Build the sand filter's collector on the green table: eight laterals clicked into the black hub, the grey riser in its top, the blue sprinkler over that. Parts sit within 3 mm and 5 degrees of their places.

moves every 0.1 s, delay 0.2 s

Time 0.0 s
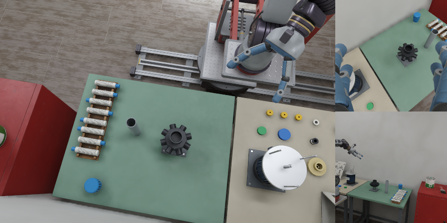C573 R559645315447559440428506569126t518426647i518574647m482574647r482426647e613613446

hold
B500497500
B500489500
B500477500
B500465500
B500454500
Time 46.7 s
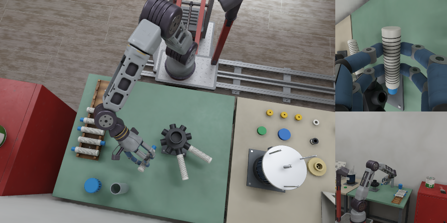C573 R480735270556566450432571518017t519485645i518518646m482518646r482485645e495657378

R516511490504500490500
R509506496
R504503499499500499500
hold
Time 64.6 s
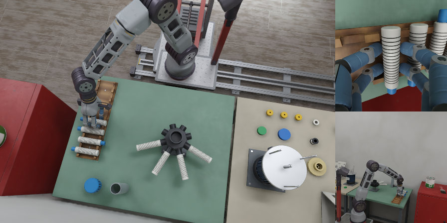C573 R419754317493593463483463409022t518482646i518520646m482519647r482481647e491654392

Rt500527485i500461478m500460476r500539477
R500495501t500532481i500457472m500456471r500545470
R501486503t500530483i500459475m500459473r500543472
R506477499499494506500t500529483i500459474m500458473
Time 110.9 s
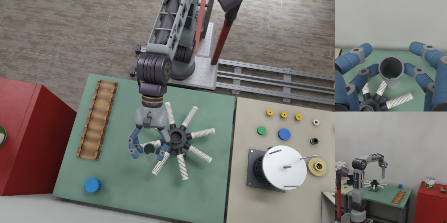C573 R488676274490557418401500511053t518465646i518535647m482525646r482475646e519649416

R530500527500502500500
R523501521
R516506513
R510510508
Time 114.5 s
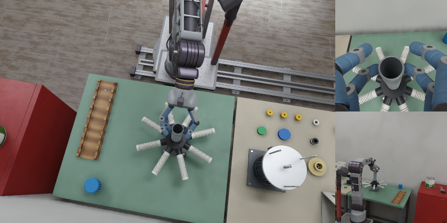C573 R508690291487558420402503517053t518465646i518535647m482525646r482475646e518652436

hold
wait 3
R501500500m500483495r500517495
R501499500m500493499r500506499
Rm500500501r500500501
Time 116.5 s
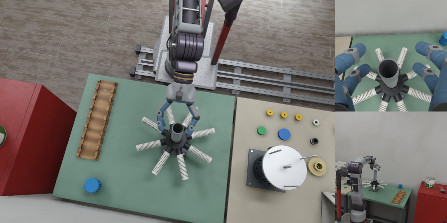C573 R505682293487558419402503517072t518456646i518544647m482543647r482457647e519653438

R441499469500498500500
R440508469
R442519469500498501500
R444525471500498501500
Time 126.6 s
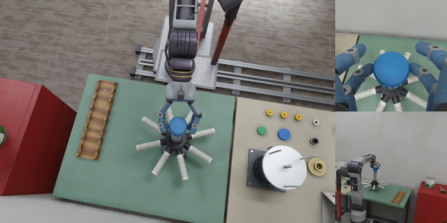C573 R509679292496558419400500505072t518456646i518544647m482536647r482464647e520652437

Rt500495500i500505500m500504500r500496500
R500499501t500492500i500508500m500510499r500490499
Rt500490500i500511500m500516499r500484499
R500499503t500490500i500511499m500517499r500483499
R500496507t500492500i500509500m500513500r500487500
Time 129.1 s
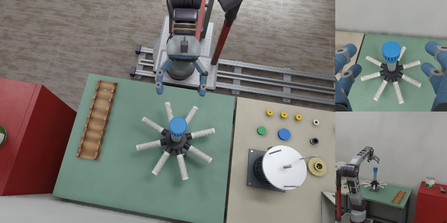C573 R510655314496558419400499505100t518442647i518558647m482558647r482442647e522657451

done
